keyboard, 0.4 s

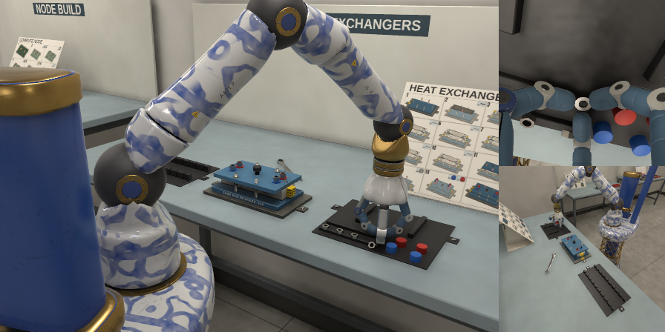R 276 486 856, 0 100 0, 68 0 -73, 17, tips 0 -16 132, 14 8 133, -14 9 133. Base. Camera 496, 0 35 94, 100 1 0

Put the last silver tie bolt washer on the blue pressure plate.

> x13 thumb 0 7 0 index -8 -5 0 middle 7 -3 0
